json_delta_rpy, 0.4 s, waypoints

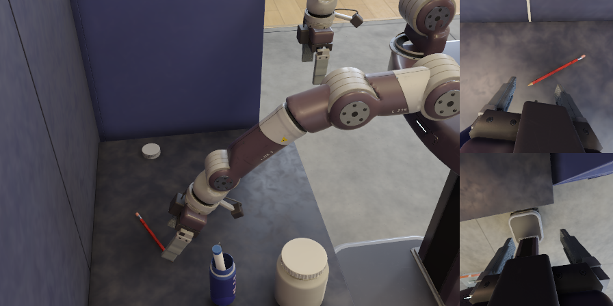R 327 -180 248, 0 0 -100, 0 -100 0, 94. L 711 153 59, 49 -3 -87, -19 -98 -7, 81. Camera 693 880 944, -11 -74 -66, -99 15 0

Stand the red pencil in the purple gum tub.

{"right": {"position": {"x": 0.0, "y": 0.0, "z": -0.1}}, "left": {"position": {"x": 5.3, "y": -3.2, "z": -12.9}, "rotation": {"roll": -4.1, "pitch": -0.3, "yaw": 1.0}}}
